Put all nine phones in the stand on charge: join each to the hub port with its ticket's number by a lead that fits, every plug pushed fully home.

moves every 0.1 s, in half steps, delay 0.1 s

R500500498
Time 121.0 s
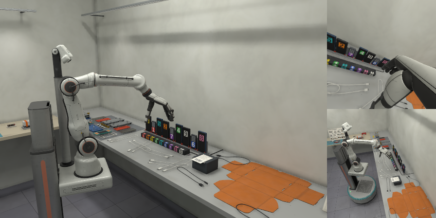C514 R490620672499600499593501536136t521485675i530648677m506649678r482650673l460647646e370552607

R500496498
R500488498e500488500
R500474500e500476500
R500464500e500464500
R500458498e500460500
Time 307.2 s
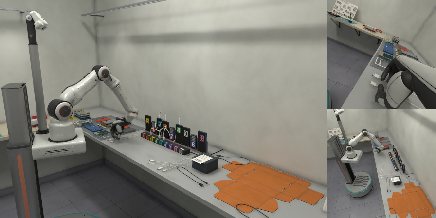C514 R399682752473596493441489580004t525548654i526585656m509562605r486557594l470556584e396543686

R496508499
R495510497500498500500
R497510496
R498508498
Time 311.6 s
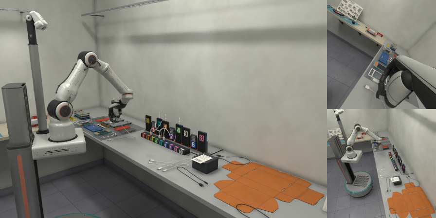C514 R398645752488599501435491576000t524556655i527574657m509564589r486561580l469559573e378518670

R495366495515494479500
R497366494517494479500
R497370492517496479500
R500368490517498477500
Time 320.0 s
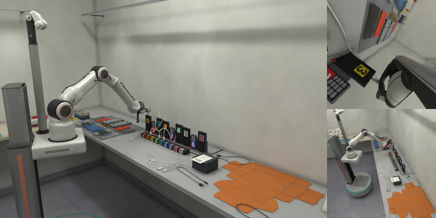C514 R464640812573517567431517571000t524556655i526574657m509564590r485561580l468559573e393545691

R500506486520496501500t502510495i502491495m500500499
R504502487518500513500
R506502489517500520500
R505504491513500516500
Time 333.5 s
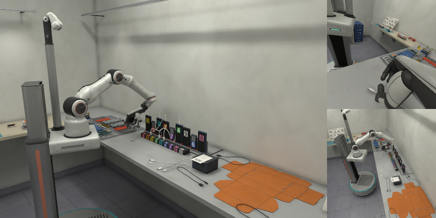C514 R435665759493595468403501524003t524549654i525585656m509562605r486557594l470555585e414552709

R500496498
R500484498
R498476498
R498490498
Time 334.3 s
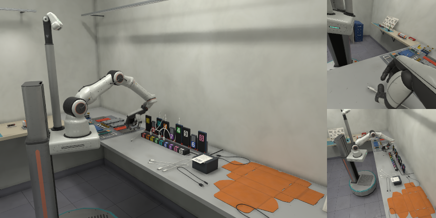C514 R435670759492594468403500524003t524549654i525585656m509562605r486557594l470555585e415554710

R500556498
R498536498
R500520498
R500508498
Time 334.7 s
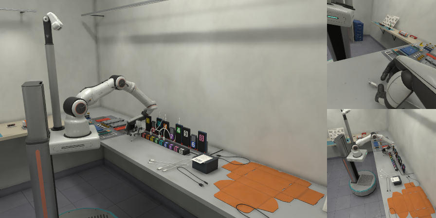C514 R435681759492594468403500524003t524549654i525585656m509562605r486557594l470555585e417562712

R500504498
hold
hold
hold
hold
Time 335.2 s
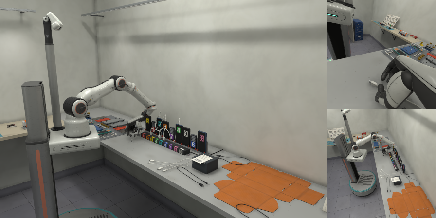C514 R435682759492595468403500524003t524549654i525585656m509562605r486557594l470555585e418563713

hold
R498498498499500494500
R497500496498500486500
R497502494497502478500
R495504495496502472500
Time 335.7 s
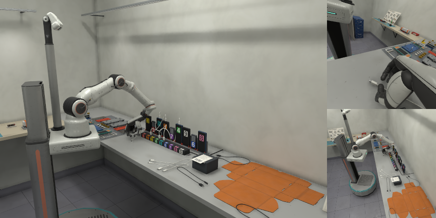C514 R435683759498594467403507524003t524549654i525585656m509562605r486557594l470555585e416561713

R495502497498502472500
R495502497498502474500
R497502496499502482500
R498506498499500492500
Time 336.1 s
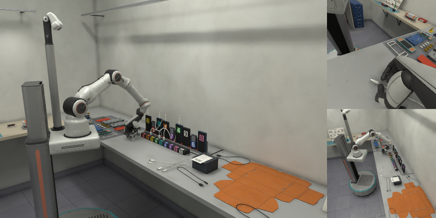C514 R435684758516592464407526526003t524549654i525585656m509562605r486557594l470555585e410553713

R500508498
R499510496
R500508498
R498506498
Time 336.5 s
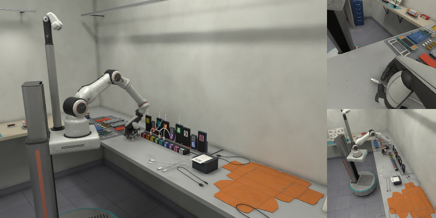C514 R436686758517591463407528525003t524549654i525585656m509562605r486557594l470555585e410553714

R498506498
hold
R500500498
R500500498
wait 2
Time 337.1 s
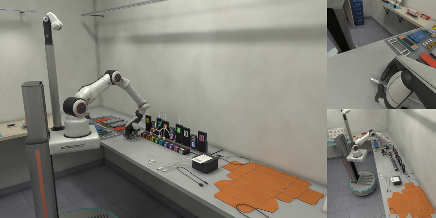C514 R435687758517592464407527525003t524549654i525585656m509562605r486557594l470555585e410554714

Rt500503500i500497500
Rt500505500i500496500
Ri500496500
Rt500503500i500495500
Rt500503500
Rt500503500i500495500
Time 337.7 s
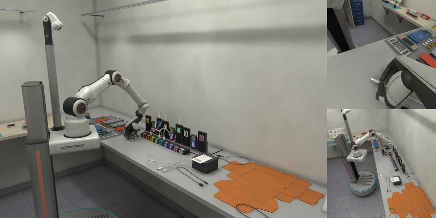C514 R435687758517592464407527526000t524554655i526581657m509561605r486557594l470555585e410554714

Rt500503500i500495500
Rt500504500
Rt500501499i500499499
Rt501504498i501495498m500500498r500501498l500501498
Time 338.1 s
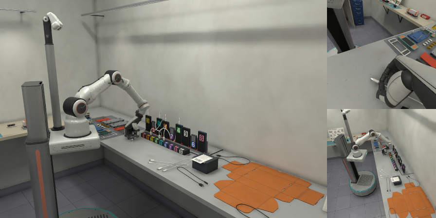C514 R435687758517591463407528525000t524557655i526576657m509561605r486557594l470555585e410554714

Rt501507496i501492496m500499495r500500496l501500496
Rt502509496i502491495r500500496l501501496
Ri502491495m500500495r500500496l501501496
Rm500500495r500500496l501501496
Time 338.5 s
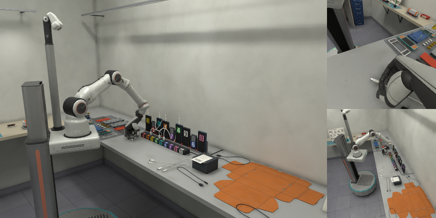C514 R435687758517591463407528525000t524557655i526576657m509561601r486557590l470556581e410554714

Rm500500496r500501496
Rm500500496r500501496l500501497
R500488498m500500496r500501496l500501497
R500472498m500500496r499501496l500501497
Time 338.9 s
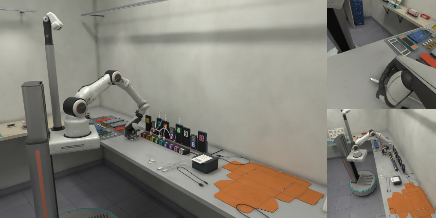C514 R435687758517591463407528525000t524557655i527576657m509561595r486558585l470557577e410554714

R499450496504502501500m500501497r499501497l500501497
R499430492507504505500
R498412488512506510500m500502498r500502498l500501498
R498400484521510515500
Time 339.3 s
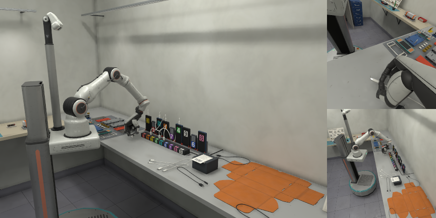C514 R435678757516593466407526527000t524557655i527576657m509562591r486558581l469559573e408547710

R497392478529514520500
R496396474534514523500m500501499r499502499
R498410474537512527500
R498430474537510531500
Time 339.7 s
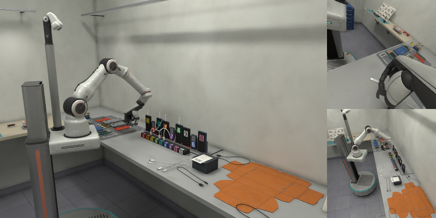C514 R434656755502599485408507539000t524557655i527576657m509564589r486560579l469559572e407530696

R498462476538508535500
R501498480538504535500
R503530483540500536500
R502554486540496536500
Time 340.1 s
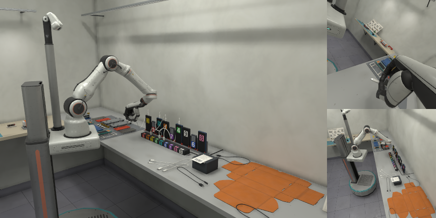C514 R433647752480597515412475541000t524557655i527576657m509564589r485561579l469560572e412528686

R502574488540496532500
R502586489539496528500
R501590492538496524500
R499588494535498519500
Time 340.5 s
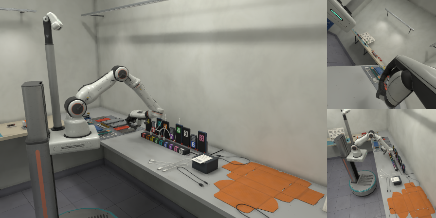C514 R432660752458581541421445526000t524557655i527576657m509564589r485561579l469560572e429547687

R499582494530500511500
R499570494523502506500
R499552496512500502500
R500536498504500499500
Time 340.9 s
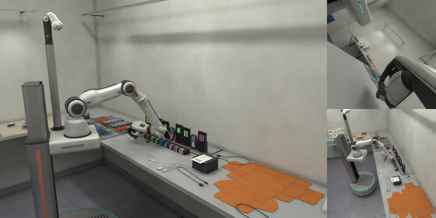C514 R432676752449564557427432511000t524557655i527576657m509564589r485561579l469560572e439571688

R500520498
hold
hold
hold
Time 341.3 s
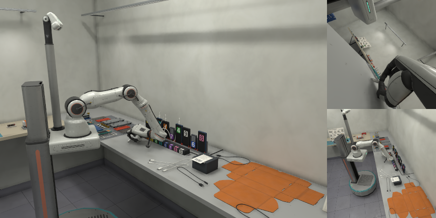C514 R432682752449563559427432510000t524558655i527576657m509564589r485561579l469560572e440576689

Rt501509495l500500501
Rt501504497i501496497m500499504r500499502l501498503
Rt500496499i499504499m499499508r500497509l501498504
Rt500491500i499509499m499498514r501495509l501497510
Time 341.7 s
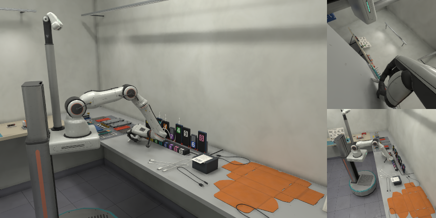C514 R432682752449563558427432510000t524557654i527576657m509563592r485560581l469558574e440576689

Rt500490501i498509500r500498510l501498509
Rt500490502m500500507r500500506
Rt501490502i500501500m500500503r500500503
Rt501490502r500500502l500500501
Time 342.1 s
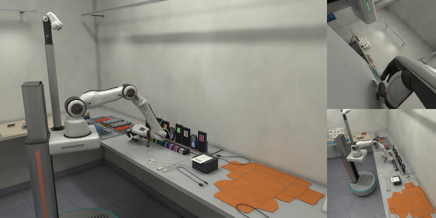C514 R432681751450564558427433510000t524553653i525585656m509562604r486557592l470556584e440575689

Rt501490503i500499500
Rt502489503
R500502498t502489504
R501498496t502488504
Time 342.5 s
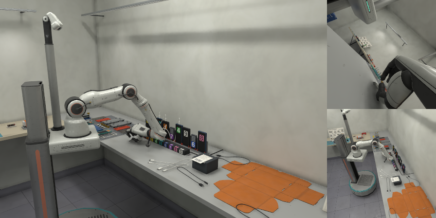C514 R432681752450564558426433511000t524552652i525585657m509561605r486557594l469556584e439574689

R507492491t502488504
R511482482t502489504
R517468477
R522450472t500500501
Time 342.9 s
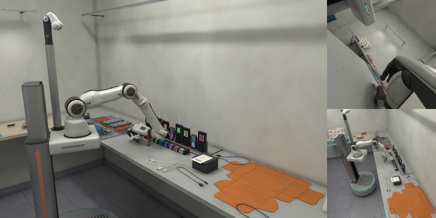C514 R434678749450564558427433511012t526540657i525585657m509561605r486557594l469556584e440573687

R521434468t499507498
R520422471t499508497l501500500
R515422479t499506498
R508450489
